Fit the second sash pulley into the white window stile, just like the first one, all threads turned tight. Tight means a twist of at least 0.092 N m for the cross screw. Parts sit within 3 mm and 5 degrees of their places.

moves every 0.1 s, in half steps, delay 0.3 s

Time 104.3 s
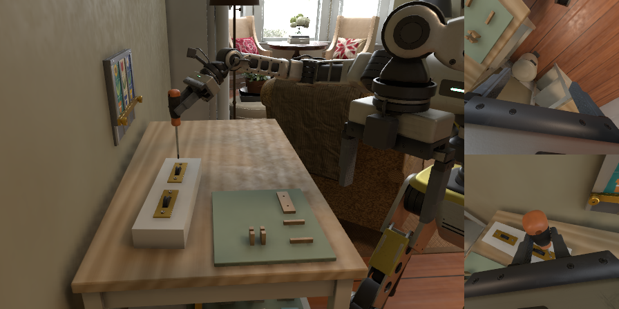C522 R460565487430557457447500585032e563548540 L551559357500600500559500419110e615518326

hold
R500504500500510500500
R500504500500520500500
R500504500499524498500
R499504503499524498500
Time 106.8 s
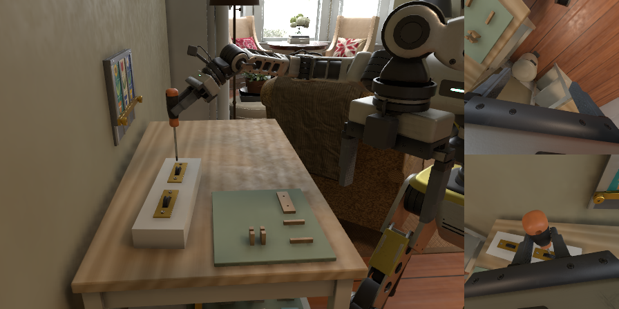C522 R459561476425557467460501592032e558543538 L551559357500600500559500419110e615519327

R499510481500494500500
R500504496
hold
hold
R503510503
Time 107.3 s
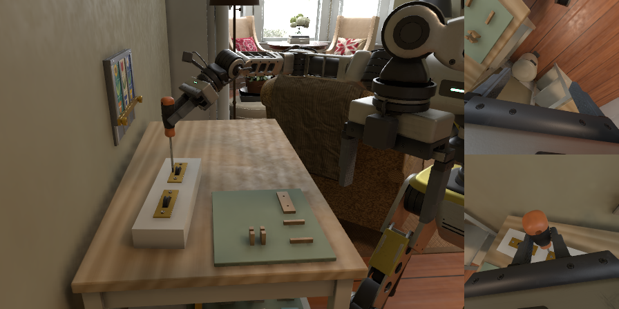C522 R459564464429557459451501587032e551539534 L551559357500600500559500419110e615519327

R508522505
R506524504500502500500
R503520501
R502512499
hold
R498504501499508498500
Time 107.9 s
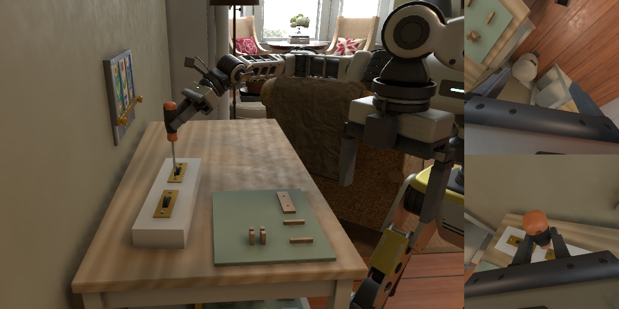C522 R460568465428557460452501588032e553540535 L551559357500600500559500419110e615519326

R498504501499518498500
R498504501500522500500
R499504503500522500500
R499504503499520498500
R499504503499522498500
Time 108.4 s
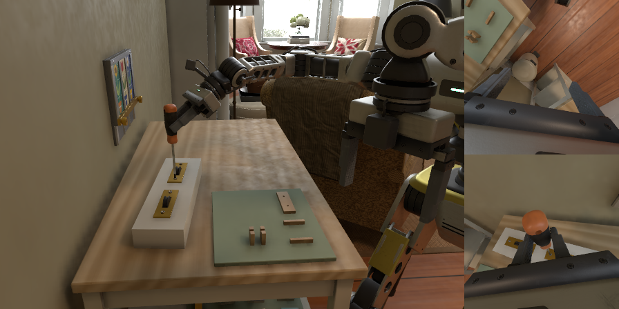C522 R460569465426557464458501591032e552540535 L551559357500600500559500419110e615519326

R501504502500522500500
R501504502500520500500
R498504501499514498500
hold
hold
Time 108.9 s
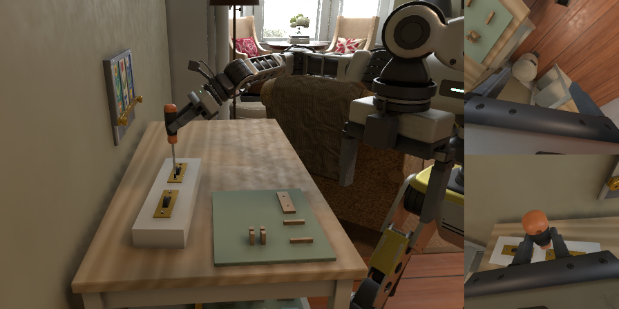C522 R460569465420556479476501597032e549538533 L551559357500600500559500419110e615519326

hold
R500502500499494498500
R500498500499488498500
R500490500500490500500
R502478499502496499500
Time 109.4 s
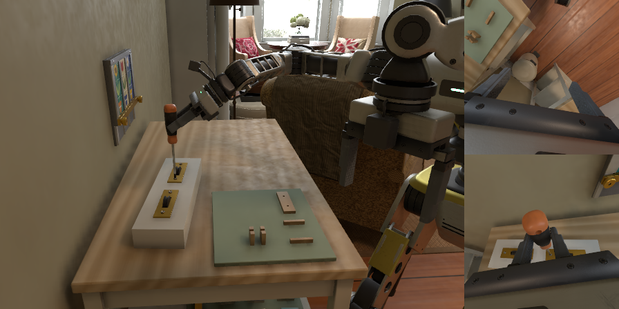C522 R460569465419557483480501598032e548537532 L551559357500600500559500419110e615519327

R504460494506498498500
R512452485513496495500
R533482462536490489500
R554520439561482480500
R559542434571474472500e434440424
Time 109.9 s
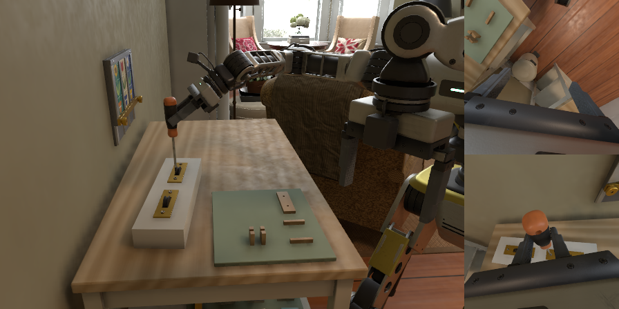C522 R461563464422559480474499597032e548537532 L551559357500600500559500419110e615519326

R556546439570470465500
R553542448566468460500
R553546448562464456500
R553542448557462453500
R553540448553462448500
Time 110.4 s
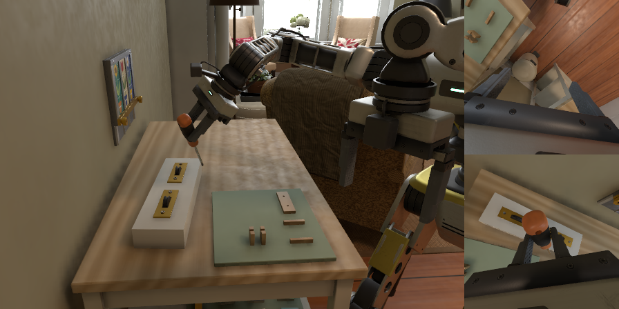C522 R475569449441580506448457574032e534525516 L551559357500600500559500419110e615519327

R553544448547460444500e473488388
R553550448542458442500e480504388
R548562457536460442500e485524397
R539572466529466445500
R525578480519474454500
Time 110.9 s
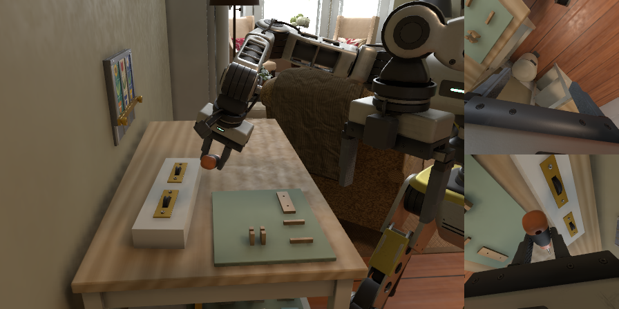C522 R489582435476590536409467524032e523517486 L551559357500600500559500419110e615519327

R514578491512482468500
R505566496505490483500
R501548497
R500524500
hold
